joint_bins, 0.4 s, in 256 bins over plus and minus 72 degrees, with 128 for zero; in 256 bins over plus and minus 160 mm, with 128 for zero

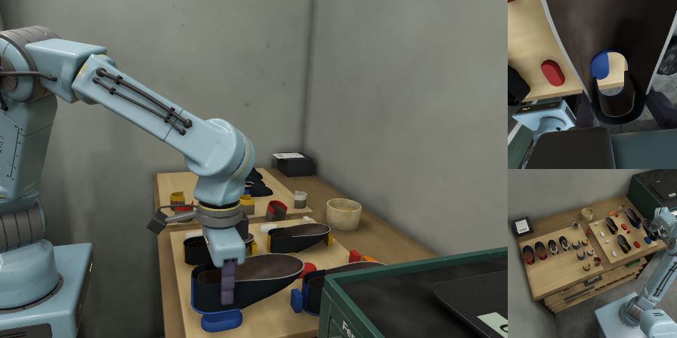R joints 60 30 28 91 -37 75 -49, 453 -344 104, -1 0 -100, 1 -100 0, 57. Torso joints 344. Camera 357 -820 416, 29 92 -28, 96 -29 3

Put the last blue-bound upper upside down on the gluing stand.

127 127 129 131 130 124 130 195 128
